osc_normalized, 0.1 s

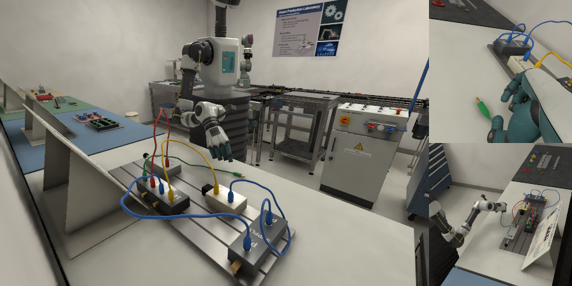R 503 -318 50, 34 21 -92, 85 -48 21, 13, tips 17 27 106, 17 67 108, 6 44 74, -10 41 66, -21 39 60. Base. Camera 1001 -724 385, -77 52 -38, 56 83 0

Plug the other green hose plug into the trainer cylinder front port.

[-0.007, -0.011, -0.003, 0.041, 0.014, -0.101, 0.73, 0.000, 0.000, 0.000, 0.000, 0.000, 0.000, 0.000, 0.000, 0.000, 0.000, 0.000, 0.000, 0.000, 0.000, 0.000, 0.000, 0.000, 0.000]
